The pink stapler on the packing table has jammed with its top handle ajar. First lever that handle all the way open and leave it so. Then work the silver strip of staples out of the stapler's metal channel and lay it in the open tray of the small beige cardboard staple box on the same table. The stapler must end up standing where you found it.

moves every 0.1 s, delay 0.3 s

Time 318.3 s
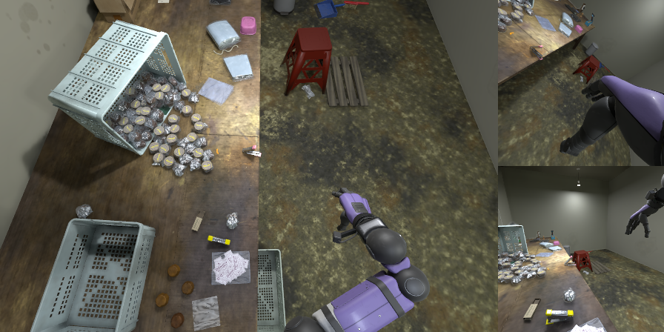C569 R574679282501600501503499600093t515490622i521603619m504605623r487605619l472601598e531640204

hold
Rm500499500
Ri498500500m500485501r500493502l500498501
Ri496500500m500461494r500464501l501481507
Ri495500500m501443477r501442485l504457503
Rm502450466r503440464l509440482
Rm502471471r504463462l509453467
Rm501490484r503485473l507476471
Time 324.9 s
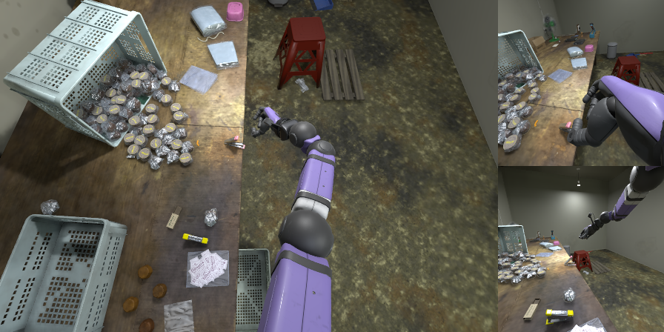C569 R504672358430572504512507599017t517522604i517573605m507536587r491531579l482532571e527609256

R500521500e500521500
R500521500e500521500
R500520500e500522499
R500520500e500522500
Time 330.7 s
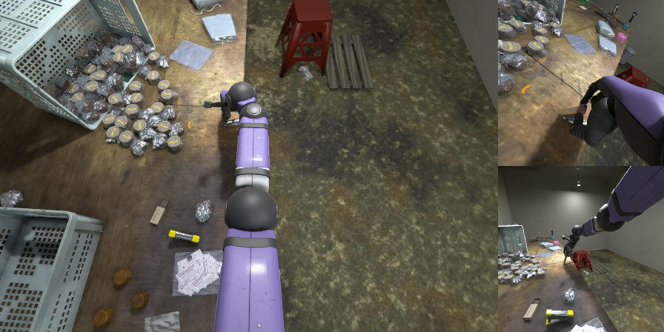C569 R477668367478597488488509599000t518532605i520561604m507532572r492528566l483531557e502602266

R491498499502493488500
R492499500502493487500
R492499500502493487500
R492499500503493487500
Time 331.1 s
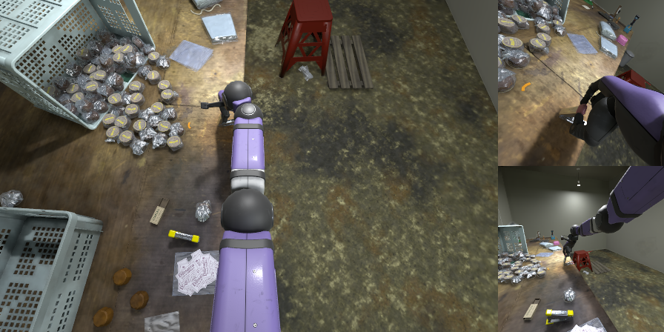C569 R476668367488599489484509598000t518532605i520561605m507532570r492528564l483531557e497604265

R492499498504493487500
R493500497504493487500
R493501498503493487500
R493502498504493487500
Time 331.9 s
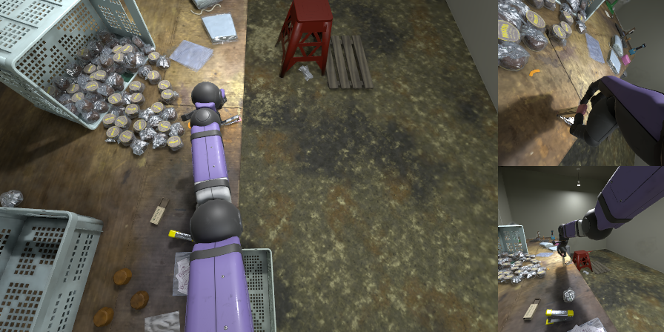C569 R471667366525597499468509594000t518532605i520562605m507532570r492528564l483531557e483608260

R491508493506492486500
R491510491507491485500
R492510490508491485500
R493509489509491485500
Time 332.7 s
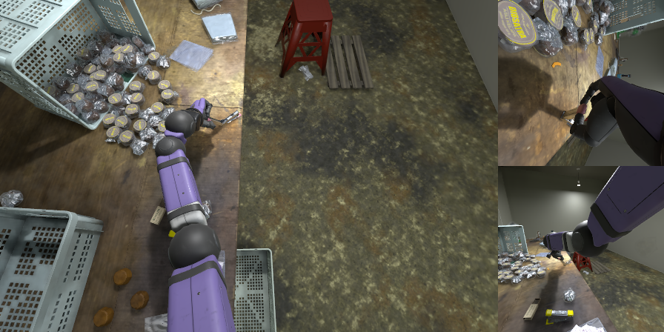C569 R465671361557578526450507586000t517532605i520562605m507532570r492528564l483531557e473619247

R499504497503497496500
hold
hold
hold
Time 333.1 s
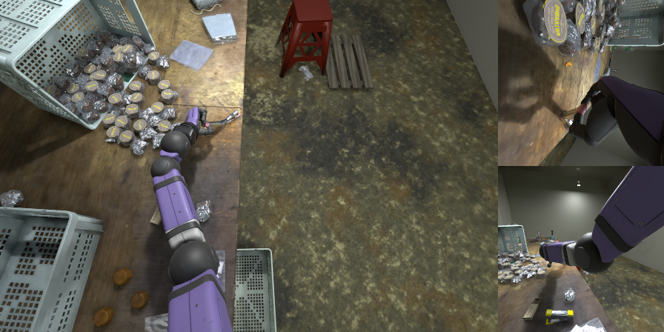C569 R464673358564566539443507582000t519532605i518562605m507532570r492528564l483531557e472624241

R501483504497502504500
R502466507493504509500
R500459510491506513500
R499467508490507515500
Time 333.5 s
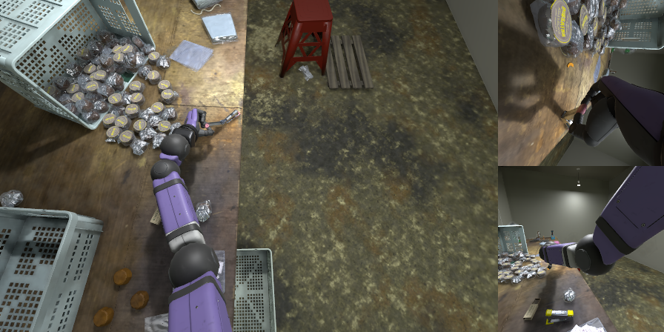C569 R464673358564566539443507582000t519532605i518562605m507532570r492528564l483531557e473623242

R498474506490508515500
R497478505490509515500
R495481504490509515500
R495484502491509515500
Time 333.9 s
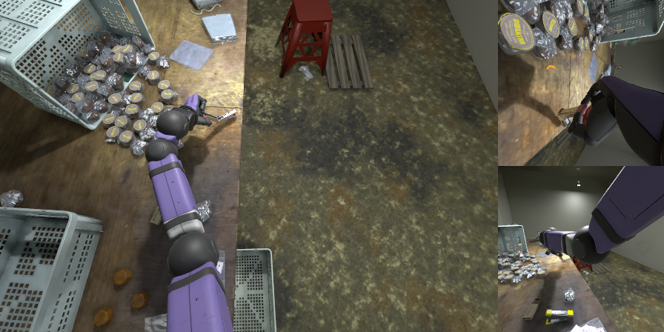C569 R463659361553581525449507586000t520532605i518562605m507532570r492528564l483531557e473616250

R496486500492510515500
R496488498493511516500
R495489497494511516500
R496490497494511516500
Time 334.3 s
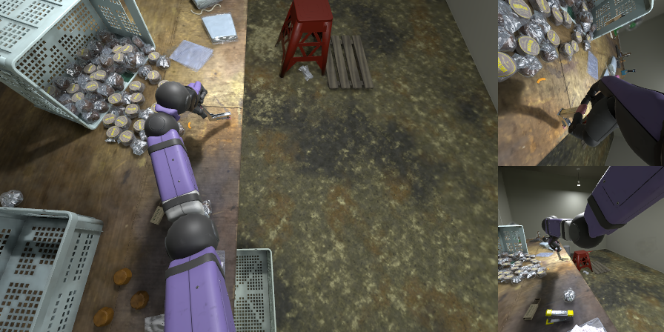C569 R461652362538592509457509590000t520532605i518562605m507532570r492528564l483531557e474610256

R497493495495510515500
R499494494496510514500t499516490i503484491
R499496492497509514500
R499497492497509513500
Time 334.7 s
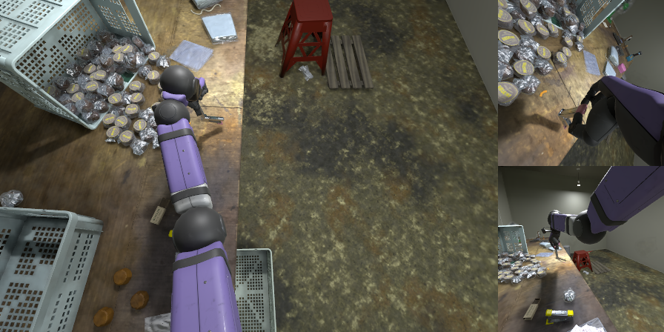C569 R458648360517598496470509595000t520532605i518562605m507532570r492528564l483531557e478609258

R500499491497509513500
R499500490498510515500
R500501488498511517500
R501502485498511518500
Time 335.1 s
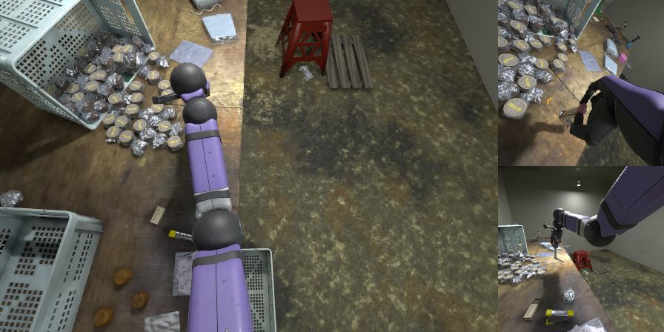C569 R457646357495599490482509598000t518532604i521562605m507532570r492528564l483531557e489612258

R502503484499511518500
R503503483500510518500
R504504482500510518500
R505505482501510518500
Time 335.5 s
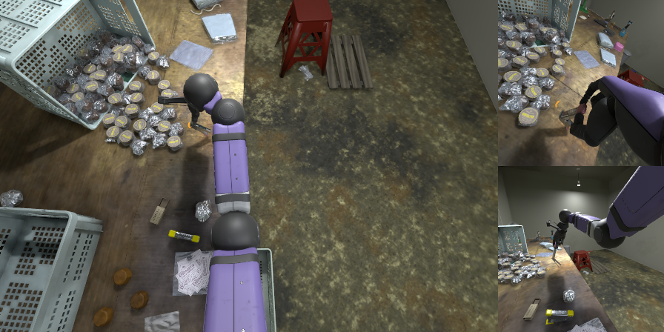C569 R457646352474596490494509599000t518532604i521562605m507532570r492528564l483531557e495615256

R507507481502510518500
R508510481503509519500
R510511482503508519500
R512513484504507519500
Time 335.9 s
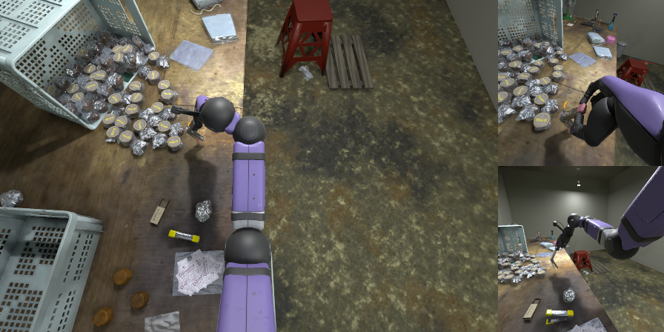C569 R458647344447585498508508599000t518532604i521562605m507532570r492528564l483531557e502626244

R514514485504507518500
R516516487505505519500t503515490
R519516491505503519500
R521517493506502520500
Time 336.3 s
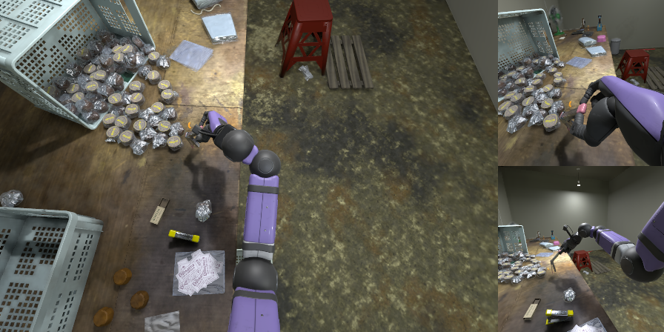C569 R461651338429570507517506598000t517532604i521562605m507532570r492528564l483531557e504634233

R521516494506501520500
R520518493506500520500
R518517495505500518500
R513513496504500514500
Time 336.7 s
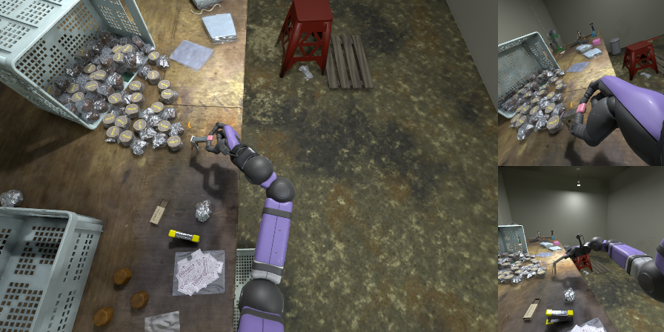C569 R469657334412544516520504598000t519532604i521562605m507532570r492528564l483531557e509640221

R508508498503500510500
R504504499
hold
hold
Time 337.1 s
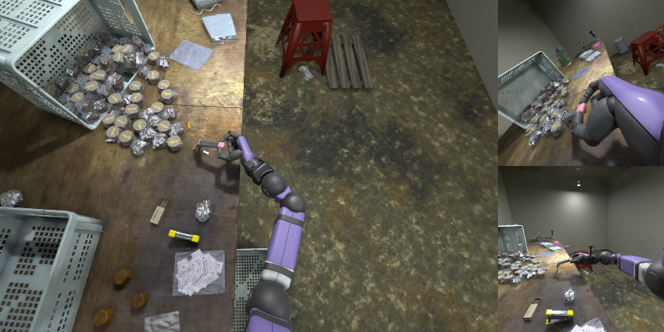C569 R476663332404522518519502598000t519532604i521562605m507532570r492528564l483531557e512639222

hold
hold
R488489504498500493500
R476478508496500485500
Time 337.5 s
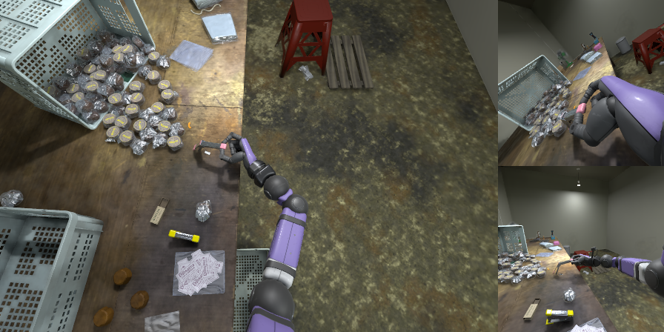C569 R476664332404519518519502598000t519532604i521562605m507532570r492528564l483531557e513638222

R470474509495500481500
R473477508494500481500
R477481507494500482500
R479483508495500482500
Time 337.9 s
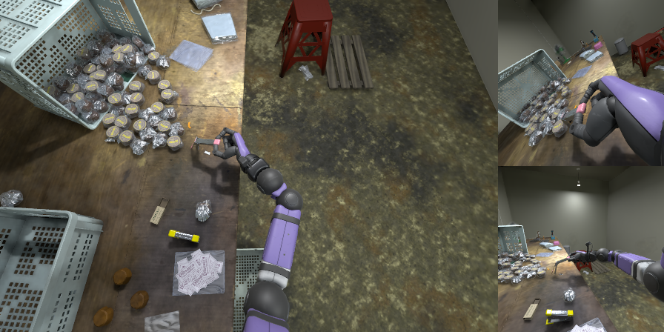C569 R469657334408536517520503598000t519532604i521562605m507532570r492528564l483531557e509639221

R481485508495498482500
R484484510495495482500
R488485514496494482500
R491488516496493482500
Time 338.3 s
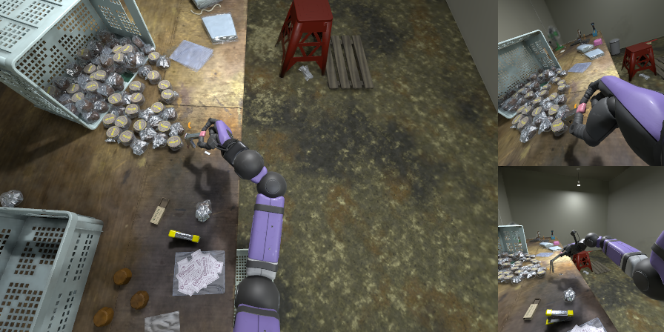C569 R460651337421560513520506598000t519532604i521562605m507532570r492528564l483531557e504637228

R493492515496492482500
R495493517497491482500
R497495517498491483500
R498497516498491483500
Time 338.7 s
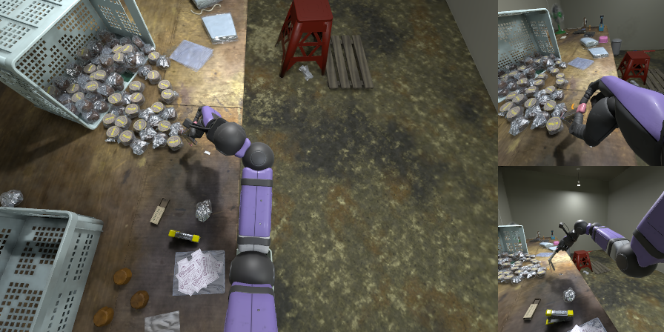C569 R457647341436576503514507599000t519532604i521562605m507532570r492528564l483531557e502631238

R499498516499490483500t503515491i501483490
R499499516499490484500
R499500515500490484500
R499500514501490484500
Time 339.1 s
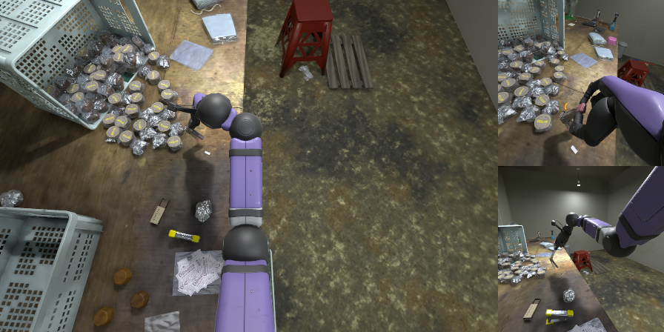C569 R456646348457590493503508600000t519532604i521562605m507532570r492528564l483531557e499620251

R499500513502489484500
R500500513502489484500
R500501511503490485500
R500501508503491486500
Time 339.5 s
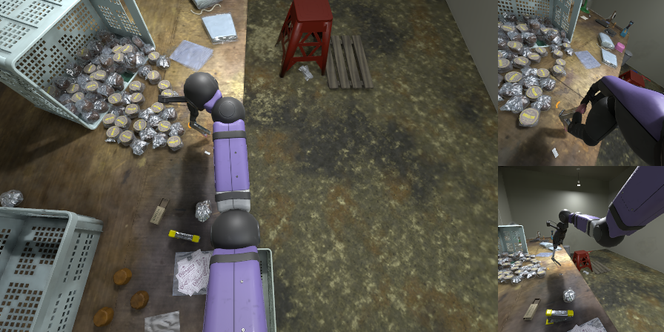C569 R457646355483598489488509599000t521532605i519562605m507532570r492528564l483531557e492612258

R502503506503491486500
R503505506504490485500t499516490i503484490
R504507506506489484500
R504509505506489484500
